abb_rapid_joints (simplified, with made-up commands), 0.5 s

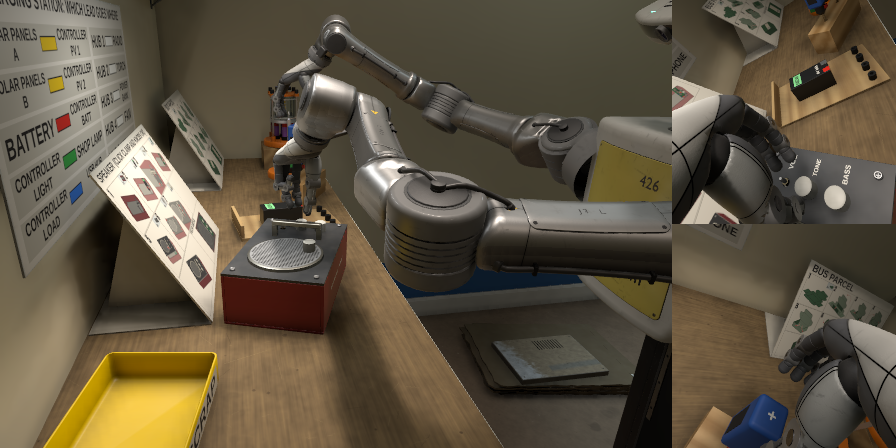R joints 54 83 -20 77 69 -87 24, 637 -681 1079, -1 1 -100, 93 -38 -1, 74, tips 11 6 134, 25 96 136, 6 96 135, -11 97 131. L joints 89 14 -60 86 69 -71 31, 621 -234 970, -1 0 -100, -53 85 1, 34, tips 14 -25 134, 26 -76 135, 7 -76 135, -11 -44 72. Torso joints 581. Base. Camera 615 645 1271, -7 -93 -36, -100 6 2
T_ROB_R: MoveAbsJ [54.5,82.8,-20.5,76.8,68.7,-87.0,23.9], v10, fine, tool0;
T_ROB_R: g_MoveTo 74.5;
T_ROB_R: Set_thumb [11.2,5.6,133.6];
T_ROB_R: Set_index [24.7,96.3,135.5];
T_ROB_R: Set_middle [6.3,96.1,135.3];
T_ROB_R: Set_ring [-11.1,97.0,131.2];
T_ROB_L: MoveAbsJ [89.0,13.9,-59.5,86.3,68.6,-71.2,31.5], v10, fine, tool0;
T_ROB_L: g_MoveTo 34.3;
T_ROB_L: Set_thumb [14.4,-25.2,133.9];
T_ROB_L: Set_index [25.7,-75.7,135.1];
T_ROB_L: Set_middle [6.5,-75.7,134.9];
T_ROB_L: Set_ring [-10.6,-43.6,71.5];
Set_torso [580.5];
Set_base [0.0,0.0,0.0];

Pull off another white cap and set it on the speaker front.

T_ROB_R: MoveAbsJ [54.5,82.8,-20.5,76.7,68.7,-87.0,23.8], v10, fine, tool0;
T_ROB_R: g_MoveTo 74.9;
T_ROB_R: Set_thumb [11.6,5.5,133.6];
T_ROB_R: Set_index [24.7,96.5,135.5];
T_ROB_R: Set_middle [6.3,97.1,135.6];
T_ROB_R: Set_ring [-11.2,96.6,131.2];
T_ROB_L: MoveAbsJ [87.6,13.7,-60.4,86.9,67.0,-70.3,32.0], v40, fine, tool0;
T_ROB_L: g_MoveTo 30.9;
T_ROB_L: Set_thumb [14.5,-25.6,134.9];
T_ROB_L: Set_index [25.7,-75.2,136.1];
T_ROB_L: Set_middle [6.5,-75.2,135.9];
T_ROB_L: Set_ring [-10.6,-42.6,71.5];
